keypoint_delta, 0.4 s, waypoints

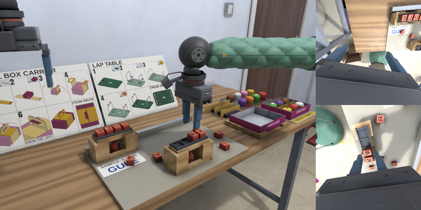R 101 293 630, 0 100 0, -57 0 82, 36. L -309 131 489, 0 100 0, 95 0 30, 110. Camera 1227, 0 35 94, 100 1 0

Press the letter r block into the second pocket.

R427490504494500501507500499 L499501501500500499500500499
